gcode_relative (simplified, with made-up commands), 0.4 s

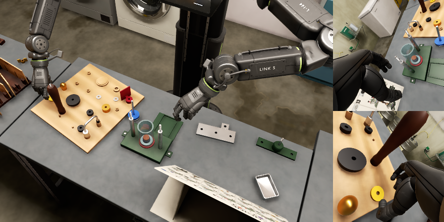R 483 -415 48, 0 0 -100, 87 49 0, 30, tips 13 9 92, 13 68 91, 5 37 62, -9 34 56, -18 33 50. L 437 168 221, 0 0 -100, -77 64 0, 50, tips 13 -8 104, 20 -71 105, 5 -71 105, -8 -34 56, -18 -33 50. Base. Camera 964 340 985, -53 -25 -81, -45 89 2

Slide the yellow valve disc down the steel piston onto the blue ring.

T1 G91 G1 X-1.7 Y0.2 Z-24.0 A0.0 B0.0 C0.5 S28.8
T1 M100 (thumb) 0.0 1.5 -2.6
T1 M100 (index) 0.1 2.2 0.1
T1 M100 (middle) 0.0 0.0 1.1
T1 M100 (ring) 0.0 -1.0 0.8
T1 M100 (little) 0.5 -0.1 0.4
T2 G91 G1 X0.0 Y0.0 Z0.0 A0.0 B0.0 C0.0 S50.2
